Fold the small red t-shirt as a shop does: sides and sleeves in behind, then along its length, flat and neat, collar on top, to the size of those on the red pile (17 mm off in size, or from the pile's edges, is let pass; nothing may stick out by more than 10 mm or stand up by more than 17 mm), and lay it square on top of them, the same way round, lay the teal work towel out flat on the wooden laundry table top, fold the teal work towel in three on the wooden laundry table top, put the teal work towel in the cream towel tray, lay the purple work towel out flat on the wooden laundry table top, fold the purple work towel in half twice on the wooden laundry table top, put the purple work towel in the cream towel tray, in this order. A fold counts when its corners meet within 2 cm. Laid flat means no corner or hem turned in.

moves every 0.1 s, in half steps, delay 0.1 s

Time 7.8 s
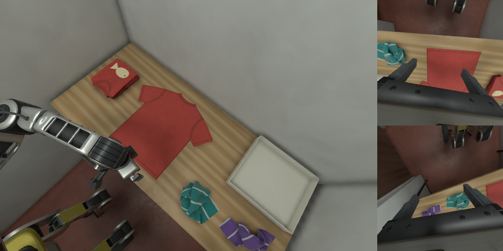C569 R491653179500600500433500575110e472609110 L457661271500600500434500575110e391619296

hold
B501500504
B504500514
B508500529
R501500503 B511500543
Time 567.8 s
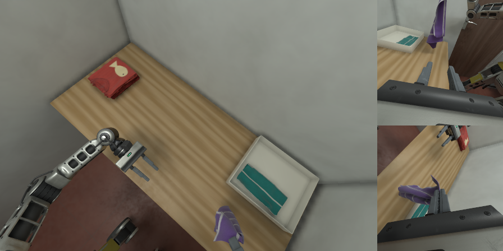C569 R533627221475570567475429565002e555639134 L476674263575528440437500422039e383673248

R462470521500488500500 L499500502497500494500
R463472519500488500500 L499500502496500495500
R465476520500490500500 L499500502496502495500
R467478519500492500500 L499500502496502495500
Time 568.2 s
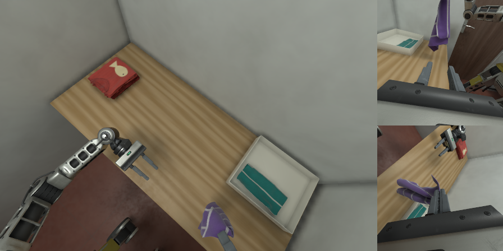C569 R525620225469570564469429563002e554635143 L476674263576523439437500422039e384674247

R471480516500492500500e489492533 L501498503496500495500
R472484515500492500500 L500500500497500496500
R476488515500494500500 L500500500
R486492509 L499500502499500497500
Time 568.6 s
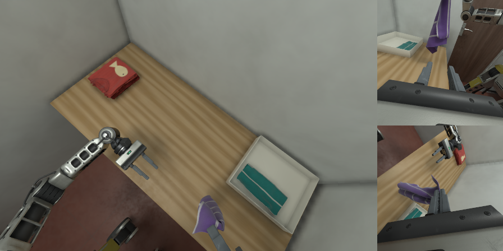C569 R519616229465571562465429561002e552632151 L476674264576519438437500423039e384675247

hold
hold
hold
hold
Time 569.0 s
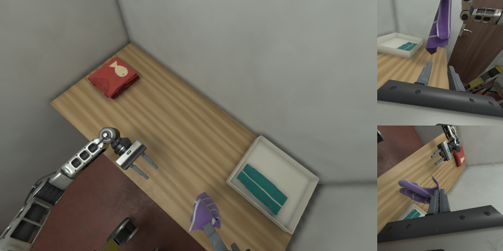C569 R516615230464571561464429561002e551631152 L476674264576517438437500423039e385675246

hold
L502498501
hold
hold
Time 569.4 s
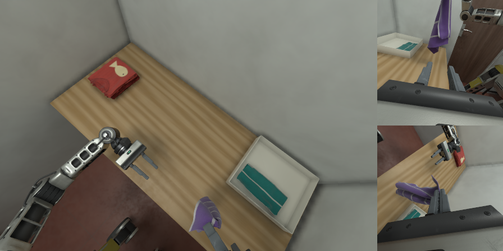C569 R516615230464571561464429561002e551631152 L476673264576517438437500423039e385675247

hold
hold
hold
hold
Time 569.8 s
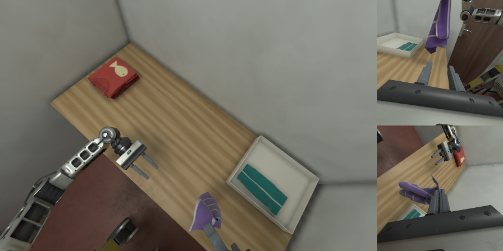C569 R516615230464571561464429561002e551631152 L476673264576517438437500423039e385675247

hold
hold
hold
hold
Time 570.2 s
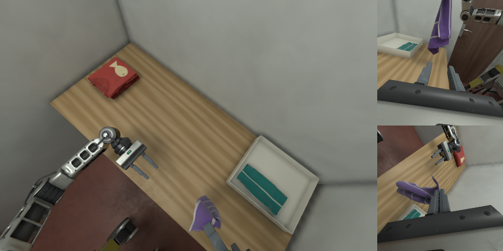C569 R516615230464571561464429561002e551631152 L476673264576517438437500423039e385675247

hold
hold
hold
hold
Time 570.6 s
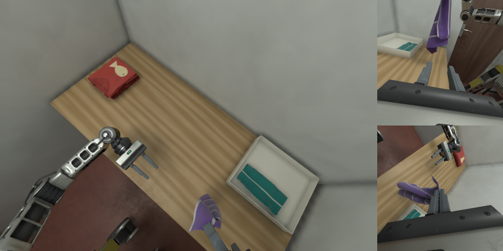C569 R516615230464571561464429561002e551631152 L476673264576517438437500423039e385675247

hold
hold
hold
hold
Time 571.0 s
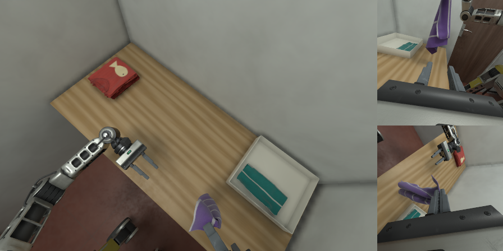C569 R516615230464571561464429561002e551631152 L476673264576517438437500423039e385675247

hold
hold
hold
hold
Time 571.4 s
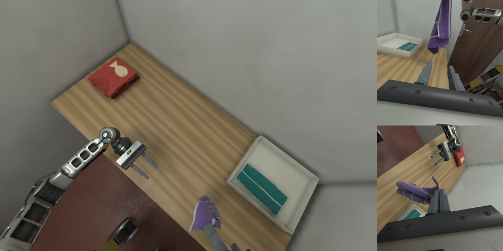C569 R516615230464571561464429561002e551631152 L476673264576517438437500423039e385675247

hold
hold
hold
hold
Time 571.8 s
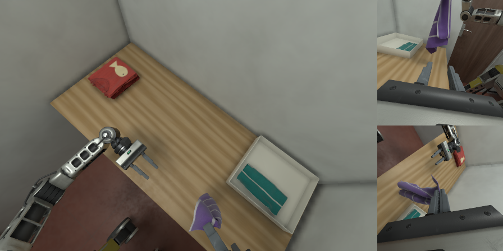C569 R516615230464571561464429561002e551631152 L476673264576517438437500423039e385675247

hold
hold
hold
hold
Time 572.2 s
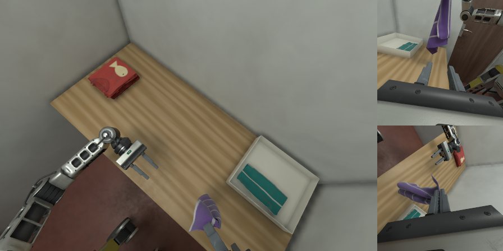C569 R516615230464571561464429561002e551631152 L476673264576517438437500423039e385675247

hold
hold
hold
hold
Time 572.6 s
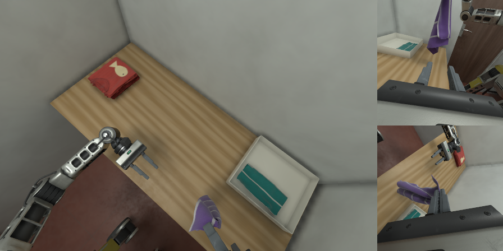C569 R516615230464571561464429561002e551631152 L476673264576517438437500423039e385675247

hold
hold
hold
hold
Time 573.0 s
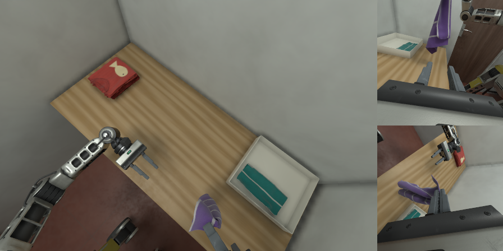C569 R516615230464571561464429561002e551631152 L476673264576517438437500423039e385675247

hold
hold
hold
hold
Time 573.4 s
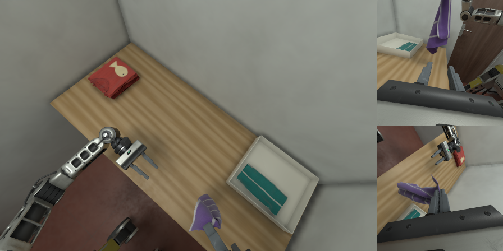C569 R516615230464571561464429561002e551631152 L476673264576517438437500423039e385675247

hold
hold
hold
hold
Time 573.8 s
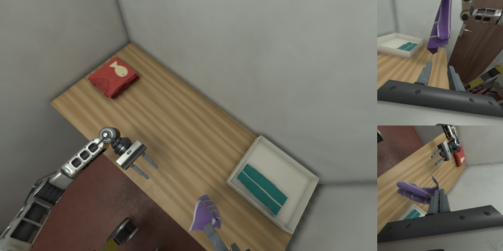C569 R516615230464571561464429561002e551631152 L476673264576517438437500423039e385675247

hold
hold
hold
hold
R498500499500496500500 L506498497500504500500
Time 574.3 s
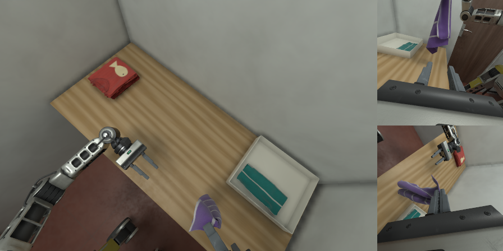C569 R516615230464571561464429561002e551631152 L476673264576517438437500423039e385675247

R498500499500492500500 L511496492498506499500
R499500497500490500500 L517494489498508499500
R497500496500488500500 L521494486498508499500
R496500495500486500500 L524492485498508499500
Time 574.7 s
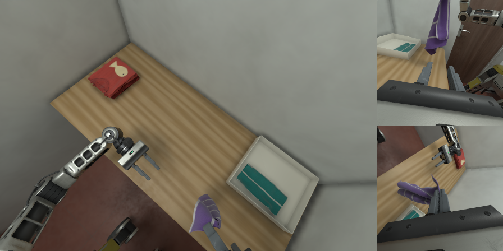C569 R516615230461571559461429559002e551631153 L478673262574516435434500425039e388675247

R496500498500486500500 L524490484498510499500
R497498496500484500500 L525490482498512499500
R496498495500484500500 L528490481496512498497
R496500495500484500500 L531490480496512498500
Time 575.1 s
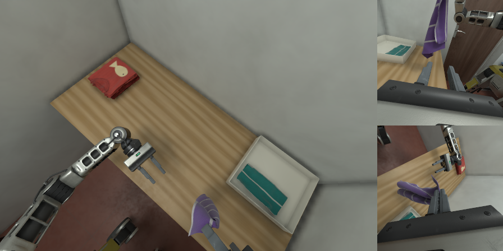C569 R515615229455571555455429555002e550631154 L483671259569515429428499430039e394674249

R496500495500482500500 L531488480497514496500
R497500496500482500500 L531488480497514496500
R496500495500482500500 L531488480498512499500
R496500495500482500500 L531490480498512499500
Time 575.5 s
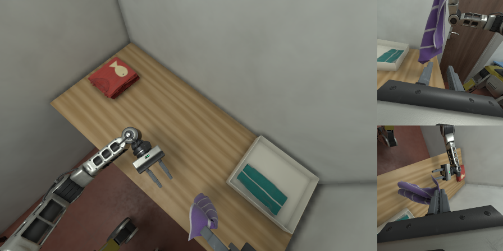C569 R515615228448571548449429548002e550631155 L490668255561511422421500438036e403673250

R497500496500482500500e500492500 L530490482496512498500
R497500496500484500500 L527490483496512498497
R497500496500486500500e502490496 L525490482499512497500
R496500495500488500500 L524492484499510497500
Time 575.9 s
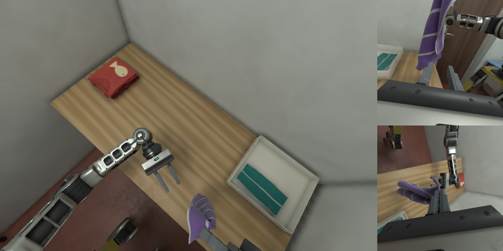C569 R514615227442571541443429541002e549630156 L497666251554509416416499446032e412670250

R497498496500488500500e502490496 L521492486498508499500
R498500499501490498500 L517494489498506499500
R498500499500492500500e503490495 L514494491498506499500
L507496495
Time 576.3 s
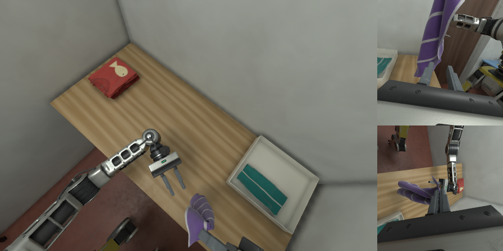C569 R513615227439571536440429536002e549627156 L501664248549508413413500451033e419668250

R501500498500498500500
hold
hold
hold
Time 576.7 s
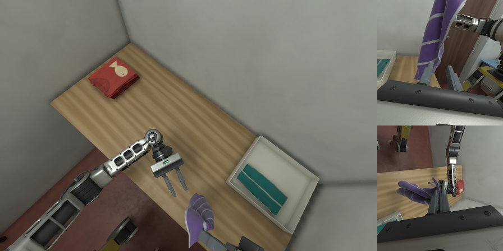C569 R513615226438571535438429534002e550626156 L502664247547507412412500453033e420667250

hold
hold
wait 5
L505498496500502500500
L509496491500504500497
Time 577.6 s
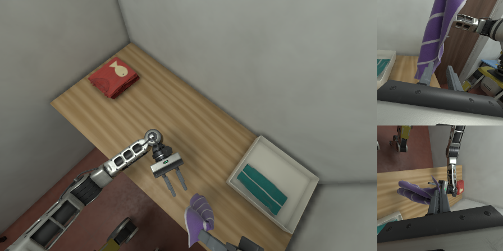C569 R513615226438571535438429535002e550626156 L502664247547507412412500453033e420667250

L514492487498504499500
L515492485498504499500
L515492481498506499500
L517494477500508500500
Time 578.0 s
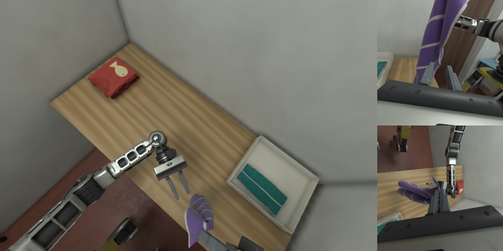C569 R513615226438571534438429535002e550626156 L505662244544506410410500456030e423666249

L517496477500506500500
L516498474500502500497
L513498475498502499497
L513498475
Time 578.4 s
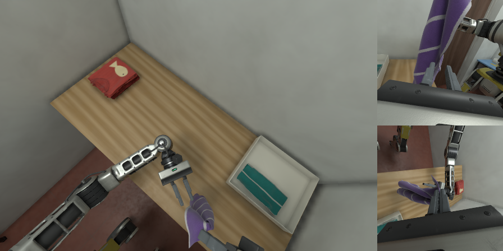C569 R513615226438571535438429535002e550626156 L508662239541506409409500459026e427666248

L510500476
L508500477
L506500480
L506500485500502500500
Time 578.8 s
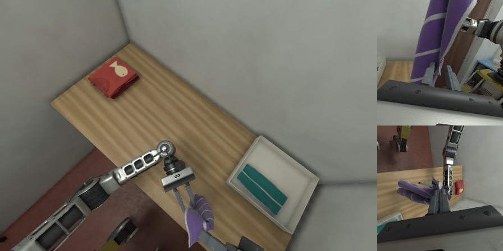C569 R513615226438571535438429535002e550626156 L511661233540505408408500460027e428668246

hold
L501500498
hold
hold
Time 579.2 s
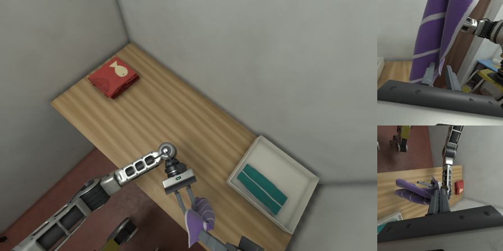C569 R513615226438571535438429535002e550626156 L511661232539505408408500461027e428668246

hold
hold
hold
hold
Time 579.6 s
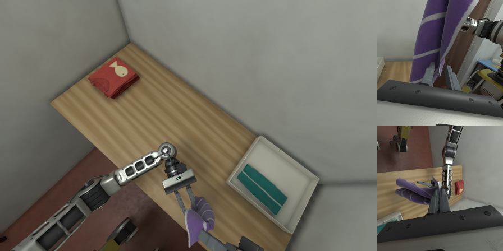C569 R513615226438571535438429535002e550626156 L511661232539505408408500461027e428668246

hold
hold
hold
hold
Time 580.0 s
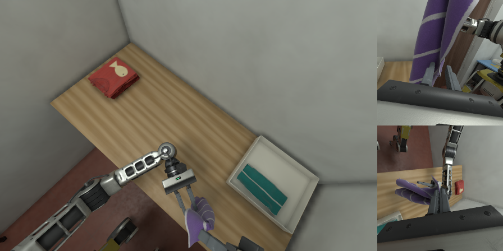C569 R513615226438571535438429535002e550626156 L511661232539505408408500461027e428668246

hold
hold
hold
hold
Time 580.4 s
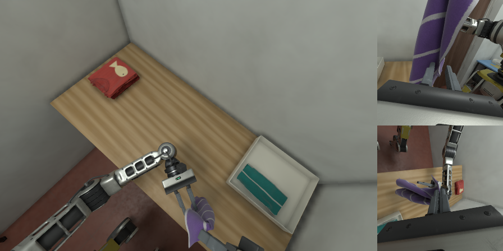C569 R513615226438571535438429535002e550626156 L511661232539505408408500461027e428668246

hold
L501500498500500500495
hold
L500500500500500500497
hold
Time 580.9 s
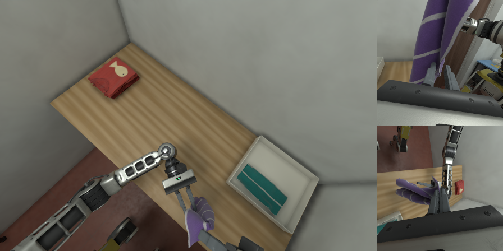C569 R513615226438571535438429535002e550626156 L511661232539505408408500461022e428668246

L500500500500500500495
hold
L500500500500500500496
hold
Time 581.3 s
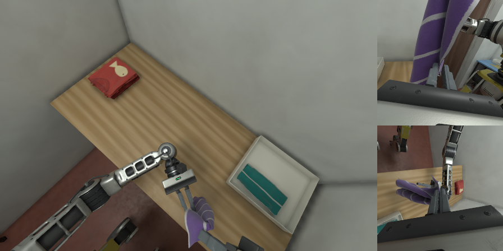C569 R513615226438571535438429535002e550626156 L511661232539505408408500461008e428668246

L500500500500500500497
hold
L500500500500500500497
hold
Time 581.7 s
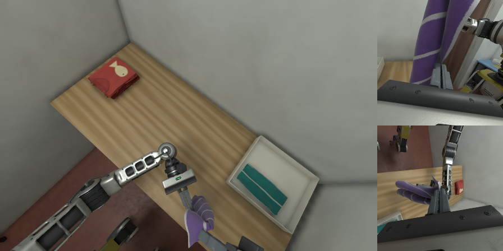C569 R513615226438571535438429535002e550626156 L511661232539505408408500461002e428668246

hold
L500500500500500500505
hold
hold
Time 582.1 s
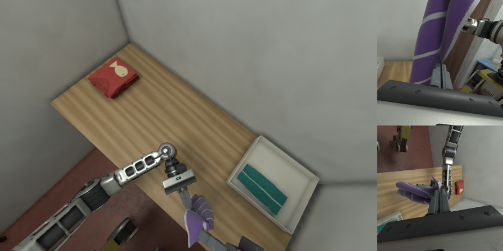C569 R513615226438571535438429535002e550626156 L511661232539505408408500461002e428668246

hold
hold
hold
hold
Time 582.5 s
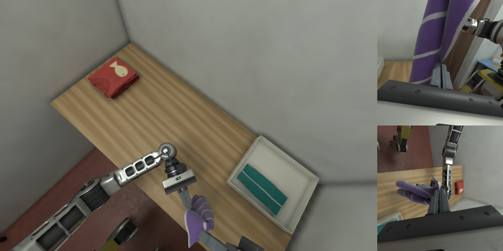C569 R513615226438571535438429535002e550626156 L511661232539505408408500461002e428668246

R503500504500502500500 L495500509504496502500
R504500509 L490500519505492503500
R505502512500502500500 L488500527507490504500
R507504513501504498500 L487498529507490504500
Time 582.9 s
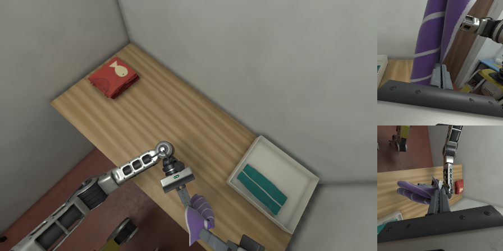C569 R514615228438571535439429535002e550626156 L510661234543508410410500457002e426668247

R509504514 L485496533509488505500
R509502514500504500500 L484496535510488503500
R508502515500506500500 L483496536510486503500
R509504518500506500500 L484494539511486506500
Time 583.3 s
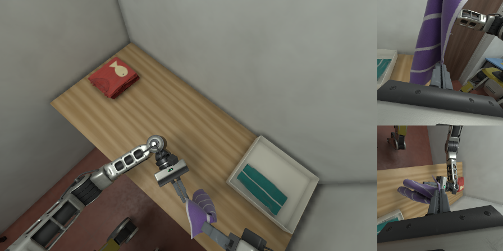C569 R515616230440571537439429537002e549626157 L507661241549514414413500451002e421668250

R509504518500506500500 L481492540511484506500
R509506518500506500500 L480490542513484505500
R509506521500506500500 L482490543512482507500
R509506521500506500500 L482486543512482507500
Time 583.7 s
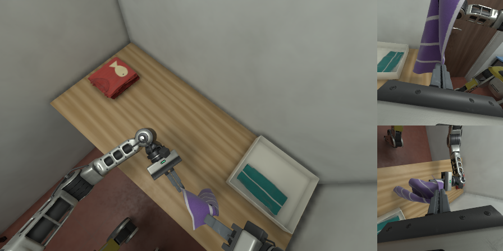C569 R517617235442571540441429540002e548625158 L503659250559525423420502439002e414666253

R509506521500506500500 L481486544513482505500
R509506521501506498500 L481486544515482506500
R508508523501508498500 L481482544513482509500e478484511
R508508523500508500500 L481478544512484511500
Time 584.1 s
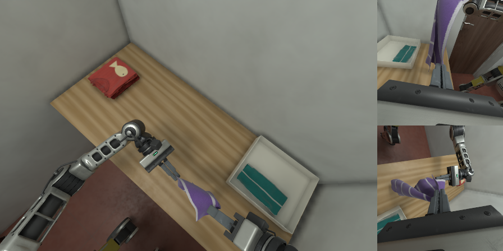C569 R519618239444571542443430542002e547625160 L499656260567535435429505429002e407663257

R508508523500506500500 L479476543512484511500
R510508523500506500500 L479474545512484511500
R508508524500506500500 L478466547511486508500
R506510523500506500500 L479464545511486508500
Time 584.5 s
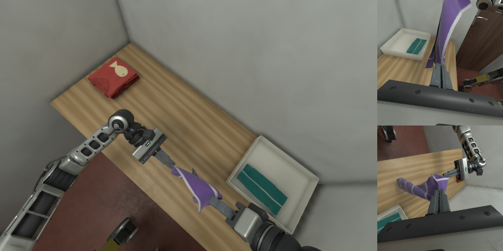C569 R521620244446571545445430545002e546624162 L494650270571546447438507422002e403657260

R507510522500506500500 L480462542512484511500
R507510522502506501500 L482462538512484511500
R505510521503506499500 L484460535511486510500
R505512521501506498500 L486462531509490509500
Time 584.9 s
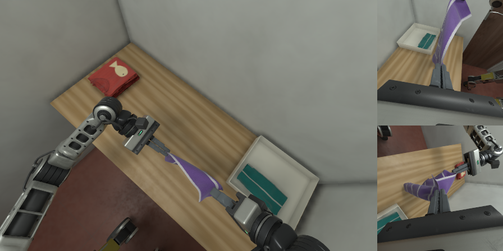C569 R523622249447570548448429547002e545624164 L490642279573556460446509416002e401649264

R505510521500506500500 L489462530508492511500
R505508521500506500500 L491462527506494510500
R504510518500506500500 L492460523506494510500
R502510517500506500500 L493462521504494509500
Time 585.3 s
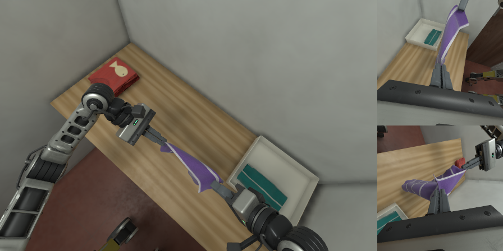C569 R523624254450571550449429549002e544624166 L487633285570563467450510414002e402641266

R503510515 L495462518504494509500
R503508515500504500500 L499464515504496509500
R504508514500504500500 L501466512505496507500
R502508513500504500500 L499470511503496506500
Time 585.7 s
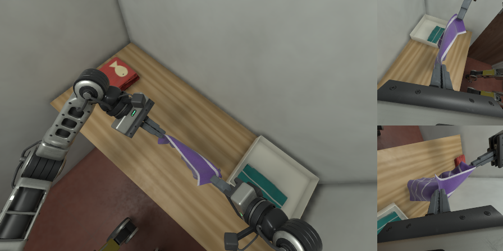C569 R524626257451570551451429551002e542625168 L487626288567568471453509412002e406632267

R501506512500504500500 L500474509503496506500
R502506510498504499500 L501476507
L501486503503498504500
hold
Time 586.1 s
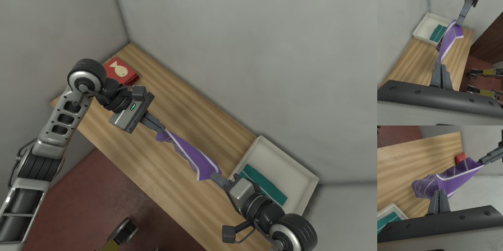C569 R524628260452571552452429552002e541625169 L487620290565572475454510411002e409626267

L500498500
hold
hold
hold
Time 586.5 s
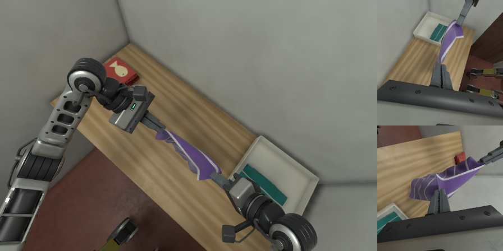C569 R524628260452571552452429552002e541625169 L487620290564573475455510411002e409625267

hold
hold
hold
hold
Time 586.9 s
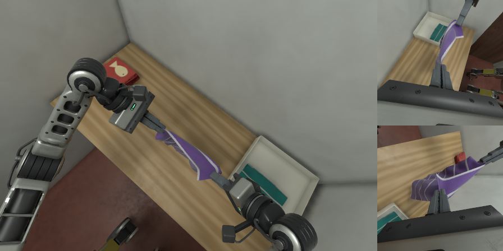C569 R524628260452571552452429552002e541625169 L487620290564573475455510411002e409625267

hold
hold
hold
hold
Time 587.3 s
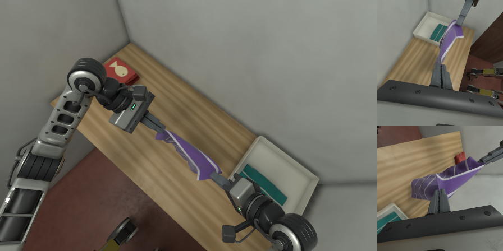C569 R524628260452571552452429552002e541625169 L487620290564573475455510411002e409625267

hold
hold
hold
hold
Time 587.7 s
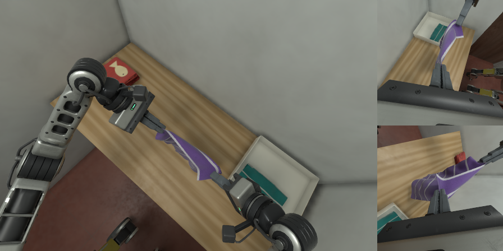C569 R524628260452571552452429552002e541625169 L487620290564573475455510411002e409625267

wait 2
B501500500
B507500500
B518500500
B531500500
